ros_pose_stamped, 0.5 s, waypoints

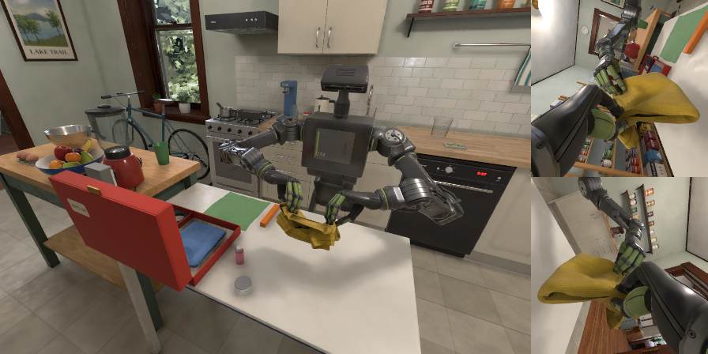R 536 -19 1050, 54 44 -72, -19 89 41, 1, tips 16 36 124, 22 53 126, 2 51 126, -12 48 122, -28 49 109. L 542 103 1050, 52 -45 -73, 19 89 -41, 1, tips 17 -37 124, 22 -54 127, 9 -53 126, -13 -48 122, -28 -49 109. Base. Camera 1119 171 1469, -80 -39 -45, -44 90 1
right_pose: {position: {x: 0.5356, y: -0.0186, z: 1.0503}, orientation: {x: -0.029, y: 0.927, z: 0.229, w: 0.296}}
right_gripper: {position: 0.0009}
right_thumb: {thumb_x: 0.0158, thumb_y: 0.0362, thumb_z: 0.1244}
right_index: {index_x: 0.0216, index_y: 0.0530, index_z: 0.1265}
right_middle: {middle_x: 0.0020, middle_y: 0.0512, middle_z: 0.1265}
right_ring: {ring_x: -0.0124, ring_y: 0.0476, ring_z: 0.1220}
right_little: {little_x: -0.0276, little_y: 0.0488, little_z: 0.1094}
left_pose: {position: {x: 0.5416, y: 0.1028, z: 1.0496}, orientation: {x: 0.029, y: 0.928, z: -0.231, w: 0.290}}
left_gripper: {position: 0.0013}
left_thumb: {thumb_x: 0.0167, thumb_y: -0.0369, thumb_z: 0.1245}
left_index: {index_x: 0.0219, index_y: -0.0536, index_z: 0.1265}
left_middle: {middle_x: 0.0089, middle_y: -0.0527, middle_z: 0.1259}
left_ring: {ring_x: -0.0129, ring_y: -0.0478, ring_z: 0.1218}
left_little: {little_x: -0.0280, little_y: -0.0494, little_z: 0.1094}
base: {forward: 0.0000, left: 0.0000, turn_left: 0.000}

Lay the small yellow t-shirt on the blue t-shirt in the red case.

right_pose: {position: {x: 0.5349, y: -0.0190, z: 1.0510}, orientation: {x: -0.029, y: 0.927, z: 0.229, w: 0.297}}
right_gripper: {position: 0.0000}
right_thumb: {thumb_x: 0.0221, thumb_y: 0.0818, thumb_z: 0.0974}
right_index: {index_x: 0.0180, index_y: 0.0237, index_z: 0.1116}
right_middle: {middle_x: 0.0056, middle_y: 0.0360, middle_z: 0.1181}
right_ring: {ring_x: -0.0122, ring_y: 0.0473, ring_z: 0.1214}
left_pose: {position: {x: 0.5409, y: 0.1025, z: 1.0500}, orientation: {x: 0.029, y: 0.928, z: -0.230, w: 0.290}}
left_gripper: {position: 0.0000}
left_thumb: {thumb_x: 0.0218, thumb_y: -0.0814, thumb_z: 0.0978}
left_index: {index_x: 0.0180, index_y: -0.0250, index_z: 0.1114}
left_middle: {middle_x: 0.0046, middle_y: -0.0386, middle_z: 0.1181}
left_ring: {ring_x: -0.0124, ring_y: -0.0465, ring_z: 0.1217}
left_little: {little_x: -0.0279, little_y: -0.0493, little_z: 0.1094}
base: {forward: 0.0164, left: -0.1372, turn_left: 0.012}
